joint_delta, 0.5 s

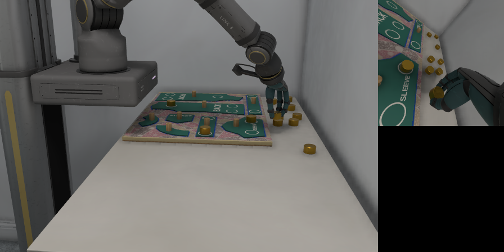R joints 43 59 42 95 1 22 -75, 539 16 65, 0 0 -100, 62 79 0, 24, tips 12 21 104, 18 57 105, 3 57 105. Torso joints 567. Base. Camera 423 -1047 365, -11 94 -31, 99 12 0

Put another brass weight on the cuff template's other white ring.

R600408588785485402450485t501513497i499491497m501496499 B500500500
